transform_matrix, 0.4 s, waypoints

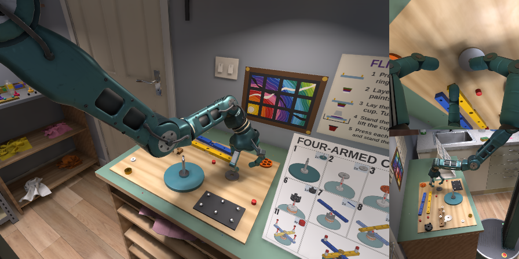R 599 15 51, 1 0 -100, -71 71 0, 52, tips 0 -34 140, 30 17 140, -30 17 140. Base. Camera 115 -361 547, 51 70 -50, 80 -59 -1
matrix: -0.707 -0.707 0.006 0.599 -0.707 0.707 0.002 0.015 -0.005 -0.003 -1.000 0.051; gripper: 0.052; thumb: 0.000 -0.034 0.140; index: 0.030 0.017 0.140; middle: -0.030 0.017 0.140
base: 0.000 0.000 0.000

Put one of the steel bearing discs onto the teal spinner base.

matrix: -0.741 -0.671 0.001 0.567 -0.671 0.741 -0.001 0.022 0.000 -0.002 -1.000 0.037; gripper: 0.053; thumb: 0.000 -0.035 0.140
